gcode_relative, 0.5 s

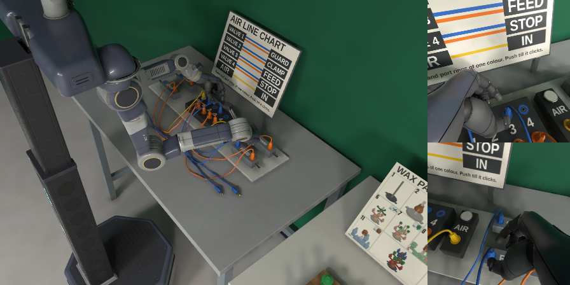R 522 -236 944, -3 49 -87, 99 -9 -8, 16, tips 15 25 124, 15 69 125, 6 43 74, -10 40 66, -22 39 59. L 595 -5 955, -1 -53 -85, -100 0 1, 16, tips 15 -25 124, 15 -69 125, 6 -43 74, -10 -40 66, -21 -39 59. Base. Camera -237 -1024 1980, 45 56 -70, 79 -61 1

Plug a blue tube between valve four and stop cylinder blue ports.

T1 G91 G1 X-20.1 Y-24.9 Z43.3 A-18.2 B0.3 C1.7 S16.0
T2 G91 G1 X-43.3 Y69.4 Z37.7 A18.7 B0.1 C-0.1 S16.3
